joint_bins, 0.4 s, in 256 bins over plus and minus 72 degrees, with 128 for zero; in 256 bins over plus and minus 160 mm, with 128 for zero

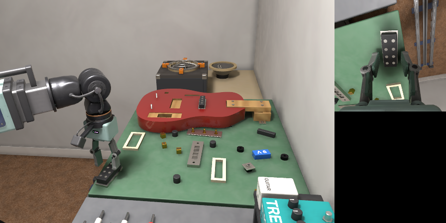R joints 57 92 4 28 0 -92 135, 315 -414 52, 0 0 -100, 21 98 0, 43. Torso joints 621. Base. Camera -322 -708 526, 88 16 -44, 16 -99 -5

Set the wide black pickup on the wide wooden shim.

128 126 128 128 128 130 128 115 128 128 128 128
